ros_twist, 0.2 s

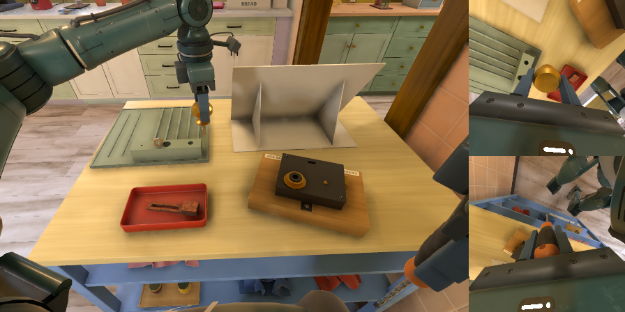R 255 -121 264, -1 -1 -100, -83 55 0, 33. L 524 255 194, 1 1 -100, -81 -59 -2, 49. Base. Head 19 42. Camera 108 28 470, 70 25 -67, 33 -94 0

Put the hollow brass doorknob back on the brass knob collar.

right_twist: {linear: {x: 0.000, y: 0.000, z: 0.000}, angular: {x: 0.00, y: 0.00, z: 0.00}}
right_gripper: {position: 0.000}
left_twist: {linear: {x: -0.050, y: -0.227, z: 0.008}, angular: {x: 0.01, y: 0.00, z: -0.58}}
left_gripper: {position: 0.039}
cmd_vel: {linear: {x: 0.000, y: 0.000}, angular: {z: 0.00}}
head: {pan: 0.00, tilt: 0.00}
